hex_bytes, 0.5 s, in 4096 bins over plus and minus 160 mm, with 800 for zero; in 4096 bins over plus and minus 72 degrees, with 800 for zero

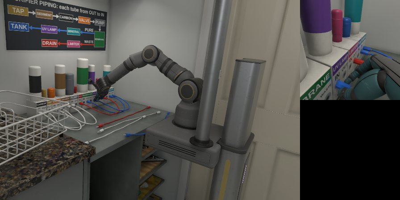R -292 394 1381, -57 76 30, 46 0 89, 5, tips 14 28 105, 13 53 106, 5 38 53. Base. Camera 447, 2 26 97, 100 -9 0

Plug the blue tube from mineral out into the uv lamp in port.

7E38925E278580A881D7B7FB7937FC7FA82A8018007F483F800800800
